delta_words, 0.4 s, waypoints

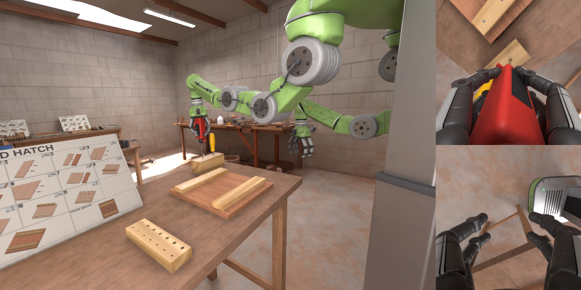R 421 291 1014, 0 100 0, 34 0 -94, 63, tips 19 -39 146, 18 40 146, -18 39 146, -18 -39 146. L -98 159 1025, 4 100 3, -100 5 -8, 17, tips 22 15 144, 18 -18 145, -18 -16 145, -18 18 145. Base. Camera 364, -1 21 98, 100 6 0

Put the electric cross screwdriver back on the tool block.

R right 0 open 1t500500500i500500500m500501500r500499500 L down 35 tipaway 0 close 15t497471484i499544472m499542471r499458473 B500500500
